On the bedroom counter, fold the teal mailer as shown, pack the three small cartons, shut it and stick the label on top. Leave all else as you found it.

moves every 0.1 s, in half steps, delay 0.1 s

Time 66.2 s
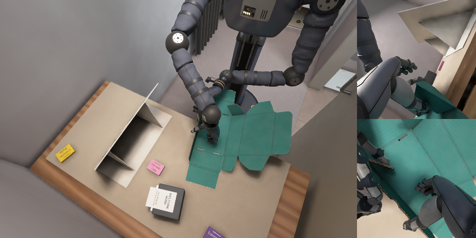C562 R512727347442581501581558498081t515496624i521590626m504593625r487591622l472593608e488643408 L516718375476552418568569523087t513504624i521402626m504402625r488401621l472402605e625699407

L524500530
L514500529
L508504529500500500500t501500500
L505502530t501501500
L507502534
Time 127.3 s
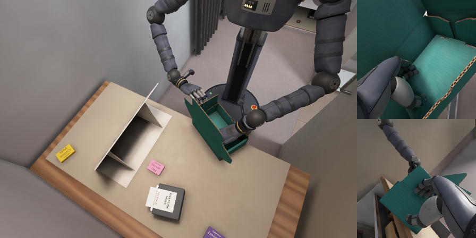C562 R514718383542558431548421463058t515510624i521583626m504583625r487584622l473586609e458664483 L538733342500600500598500521056t515488624i521419625m504416625r488415622l473413609e634672375

R513476474506502500500
R515488473507502501500
R515500473510502501500
R513510474513504504500t500509500i500492500m500492501r500492500l500493500
R513518477514504505500t500512500i500488500m500488500r500488500l500489500
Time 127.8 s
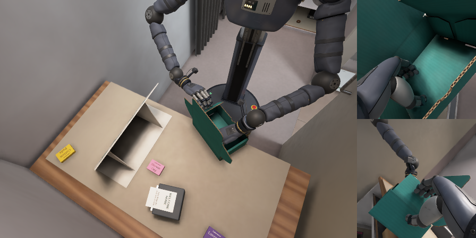C562 R518713377541563434548423457057t515511624i521582626m504584625r487584622l473585609e457663479 L538733342500600500598501521056t514488624i521419625m504416625r488415622l473413609e634672375

R511522483514502505500t500512500i500488500m500488500r500488500l500490500
R504524490514502505500t500510500i500487500m500487500r500488500l500490500
R501520496513502507500t500509500i500486499m500488500r500488500l500489500
R500518500512504505500t500498500i500492499r500493500
R500516500513504504500t501503499i500498499m500501499r500498500l500497500
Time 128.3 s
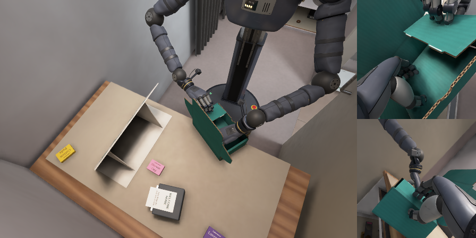C562 R520717375536572440550431448026t515526624i521567626m504567626r487564622l472568610e457663477 L538733342500600499598501521056t514488624i521419625m504416625r488415622l473413609e634672375

R500516500513502504500t501503499i500500499
R499512501513502504500t501504499i500499499m500502499
R497510503513504504500r500501500
R500508503513504504500
R500508503511504502500
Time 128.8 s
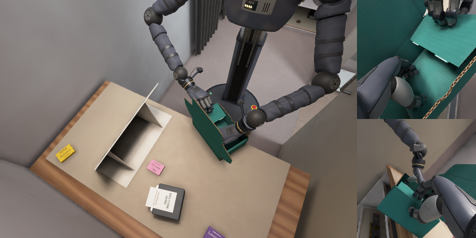C562 R520719376532579447550439439025t516528623i521568625m504569625r487564622l472566610e456661476 L538733342500600500598501521056t514488624i521419625m504416625r488415622l473413609e634672375

R499508501511504502500
R500506500513506504500
R500506500510504504500
R500508500t500502500i500495500m500497500r500497500l500498500
Rl500497500
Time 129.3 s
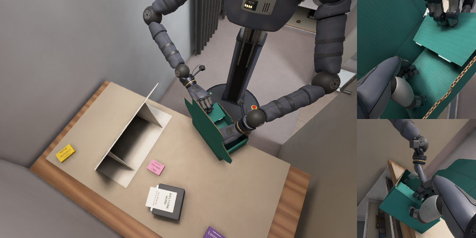C562 R520719377528583453549445432025t516528623i521568625m504569625r487565622l472566610e455660476 L538733342500600500598501521056t515488624i521419625m504416625r488415622l473413609e634672375

R498502496500500500500t500502500i500495499 L500502497
hold
Rt500503499i500495499m500497499r500499500
Rt500504499r500498500l500498500
hold
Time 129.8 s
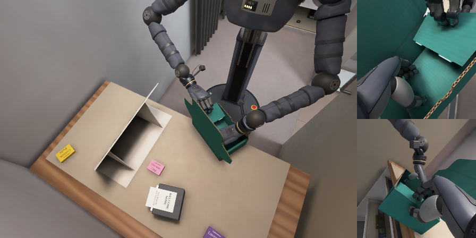C562 R520718376529583453548445432021t516530623i521565625m504567625r487561622l472563610e455661476 L538733342500600500598500521058t514489624i521417625m504416625r488415622l473413609e634672375

R499508501
R497512503504500501500r500498499 L500504500500500500500
R497516506507502501500
R499514504511506502500
R499512504516506504500t500502500r500498500 L500504500
